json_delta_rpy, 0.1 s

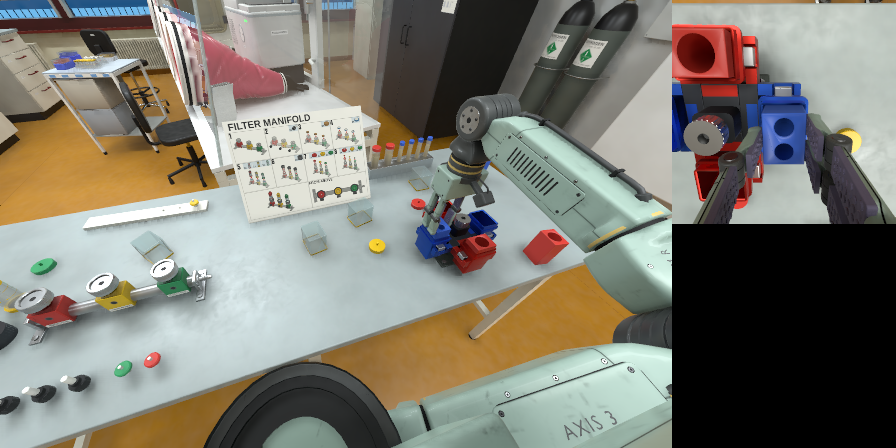R 547 -381 140, 1 1 -100, 0 100 1, 38. Base. Head -17 46. Camera 233 -24 548, 67 -20 -72, -29 -96 0

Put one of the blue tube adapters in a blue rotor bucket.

{"arm": {"position": {"x": 0.6, "y": 0.5, "z": -4.1}, "grip": 0.24}}
